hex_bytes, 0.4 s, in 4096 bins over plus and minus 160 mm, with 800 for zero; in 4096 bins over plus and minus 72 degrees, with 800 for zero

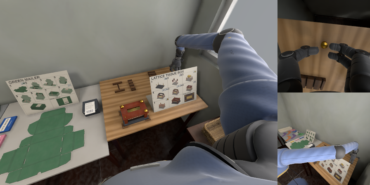R 383 725 933, -1 100 -1, 36 0 -93, 27, tips 0 -25 158, 15 24 160, -15 24 160. Base. Head -19 48. Camera 1587, 0 75 67, 100 0 0

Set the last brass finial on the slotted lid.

8497F5801800800800D2C800800800800800800800800800800800800800800
